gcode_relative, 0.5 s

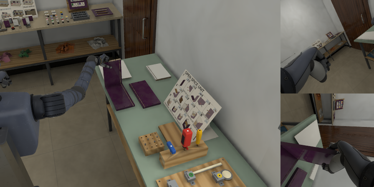R 745 -574 1057, 11 -76 -64, 99 9 5, 34, tips 14 22 124, 24 71 126, 7 71 125, -10 40 64, -22 40 56. L 496 51 1183, 43 -22 -87, -87 14 -47, 0, tips 21 -44 80, 17 -48 124, 6 -43 74, -10 -40 66, -22 -39 60. Base. Camera -871 -386 2086, 75 -20 -63, -25 -97 1

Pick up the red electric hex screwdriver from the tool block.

T1 G91 G1 X-4.7 Y35.7 Z30.7 A0.1 B-0.2 C0.0 S33.7
T1 M100 (ring) 0.5 0.4 0.0
T1 M100 (little) -0.3 0.1 1.5
M100 (base) 0.3 0.0 0.0
